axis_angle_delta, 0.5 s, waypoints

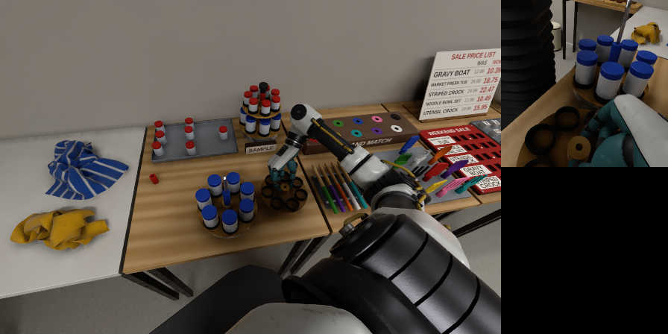R 306 -379 66, -48 13 -87, 25 97 0, 13, tips 15 26 124, 15 65 125, 6 44 69, -9 40 62, -20 39 56. Base. Head -37 48. Camera 82 -53 630, 49 -39 -78, -59 -80 3

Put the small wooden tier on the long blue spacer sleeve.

position: 3.4 1.8 12.1; rotation: 0.03 0.05 -1.00 5.8; gripper: 0.0; thumb: 0.1 0.9 -0.2; index: 0.1 -0.8 -0.2; middle: 0.0 0.0 -0.5; ring: 0.0 0.0 -0.4; little: 0.0 0.1 -0.4
base: 0.0 0.0 0.0
